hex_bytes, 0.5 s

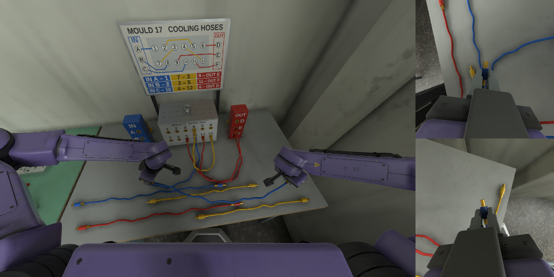R 340 558 221, 43 90 7, 52 -19 -84, 15. L -252 573 225, -42 90 -8, 22 19 96, 15. Base. Head 0 52. Camera 1538, 0 79 62, 100 0 0

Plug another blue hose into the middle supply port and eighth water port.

5A5350516A94895535FEB96A95585B5E68AAAABFF1800800800800800
